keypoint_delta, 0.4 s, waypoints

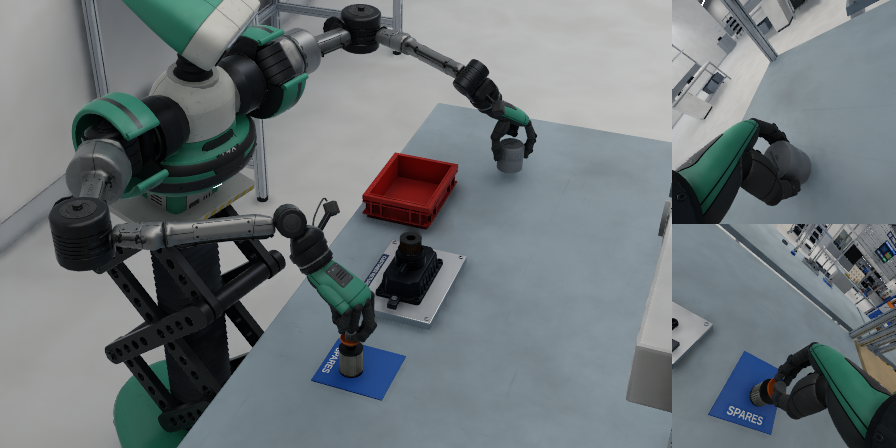R 8 1058 1288, -1 100 0, 86 1 -50, 13, tips 15 32 124, 24 58 125, 7 60 125, -10 42 58, -22 41 53. L 376 1091 1944, 0 100 1, -95 0 -30, 50, tips 15 -14 124, 24 -79 125, 7 -80 125, -10 -43 56, -22 -41 51. Base. Camera 1151, -1 55 84, 100 2 0

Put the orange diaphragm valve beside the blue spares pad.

R500519500511500493489500506t500508498i499497499m500496498r500500500l500500500 L500500500514500504486500495t505453483i497525494m499523493r500501500l500500500 B500500500
